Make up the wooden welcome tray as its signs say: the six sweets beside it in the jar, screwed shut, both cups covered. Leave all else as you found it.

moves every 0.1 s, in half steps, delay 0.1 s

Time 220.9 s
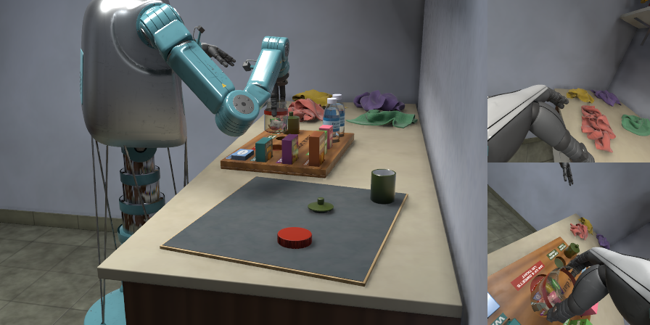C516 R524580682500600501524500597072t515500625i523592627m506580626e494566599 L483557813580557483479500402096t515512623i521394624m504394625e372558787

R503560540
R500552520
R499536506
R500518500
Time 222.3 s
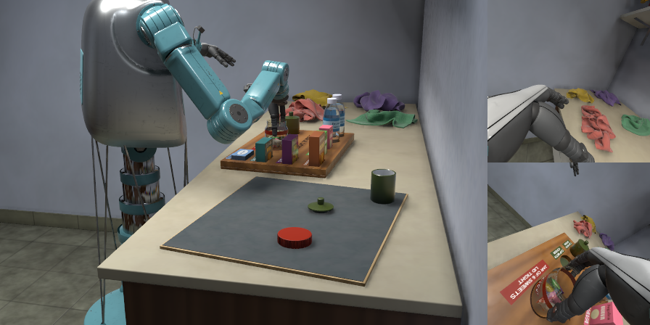C516 R524597690501600503524497597072t515500625i523592627m506580626e489572605 L483557813580557483479500402096t515512623i521394624m504394625e372558787

R498510500
hold
hold
Rt501509501m500492499
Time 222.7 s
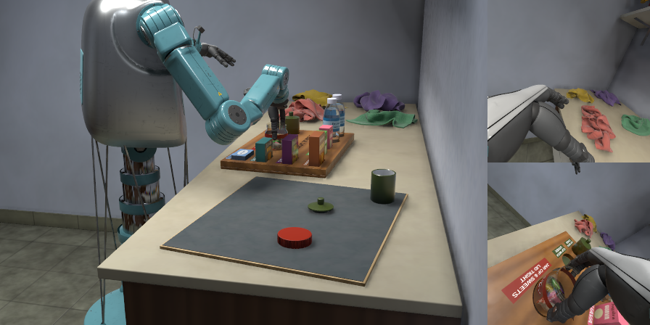C516 R524599690501600503524497597072t515500625i523592627m506580626e488573604 L483557813580557483479500402096t515512623i521394624m504394625e372558787

Rt500503500m500497499
Rt500499500m500501500
Rt499499500i500502500m500501500
Rt500498500i500503500m500502500
Rt500498500i500503500m500502500
Rt500496500i500505499m500506500
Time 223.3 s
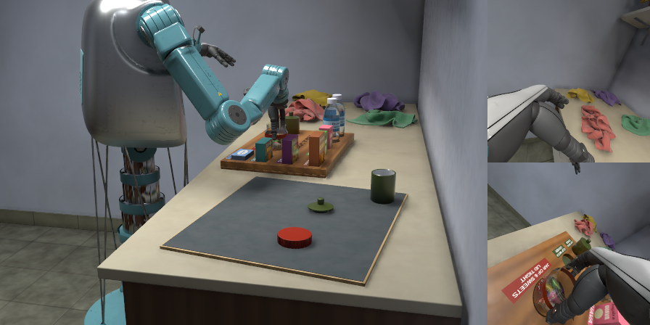C516 R524599690501600503524497597077t515497625i524595627m506583626e488573604 L483557813580557483479500402096t515512623i521394624m504394625e372558787

Rt500496500i500505499m500510500
Rt500498500i500504499m500514500
Rt500501500m500512499
R502498500i500499499m500507499
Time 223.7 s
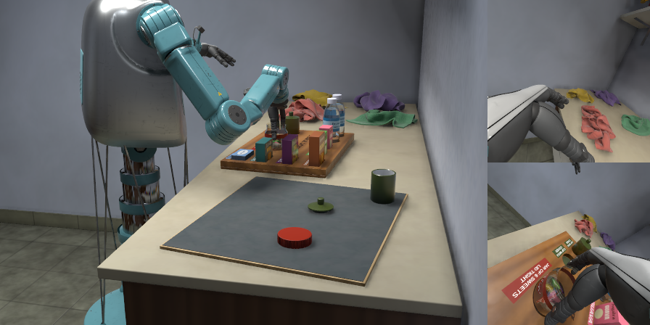C516 R524599690501600503524497597090t515493625i524601626m506596626e488573604 L483557813580557483479500402096t515512623i521394624m504394625e372558787

R502484500
R500466500i500501499
R500444500i501505498e518490509
R501430496500502502500t500501499i501505498m500497500e522486508
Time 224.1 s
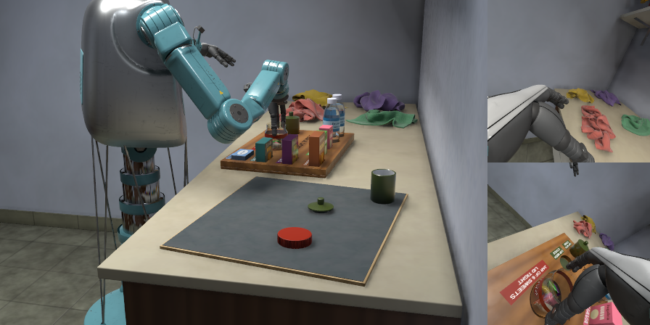C516 R524594690501600503524497597089t515494625i523596627m506600625e489572605 L483557813580557483479500402096t515512623i521394624m504394625e372558787

R499436474500506502500t500503499i500503498m500496500e514484489
R498454445500510500500t500502500
R500478419500512500500t500501500
R500494400500516500500
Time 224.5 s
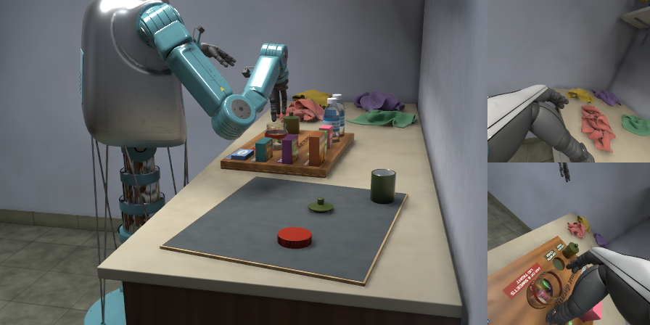C516 R524582682501600504529496596084t515497624i523596627m506596625e492569602 L483557813580557483479500402096t515512623i521394624m504394625e372558787

R499506392498518500500i501504498
R499510392498520500500t500502500i501507498m500499500
R499512394498522500500t500508501i500505499m500496500e435470412
R499512394500522502500t500499500i500503498m500501500e428466417
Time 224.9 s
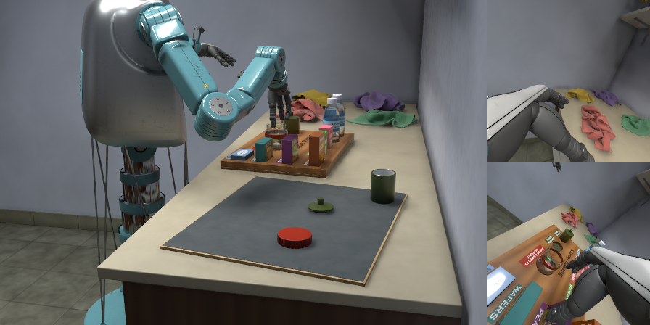C516 R524583659501600503542497591083t515498624i524597627m506596625e482564582 L483557813580557482479500402096t515512623i521394624m504394625e372558787

R499512394500522502500m500502500e423462424
R499512394498522500500i500499499m500502500e422462437
R499512394498524500500t500499500i500498500e418470454
R499512394498526500500e417484470
